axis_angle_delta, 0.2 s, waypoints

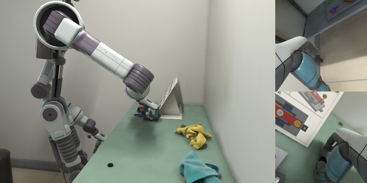R 540 8 778, 2 -1 -100, 94 -35 2, 7, tips 24 38 132, 27 75 134, 9 54 80. L 216 303 445, -6 16 -99, -100 -1 6, 119, tips 22 14 152, 30 -130 154, 6 -130 154. Camera 181 -1447 1281, 17 97 -20, 98 -18 0

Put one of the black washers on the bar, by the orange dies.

right position: 0.0 -0.1 -0.3; rotation: -0.74 0.67 -0.02 0.1; gripper: 0.0; thumb: 0.1 1.2 -0.4; index: 0.2 -1.0 -0.4; middle: 0.0 0.1 -0.2
left position: 0.1 0.0 0.0; thumb: 0.0 0.0 0.0
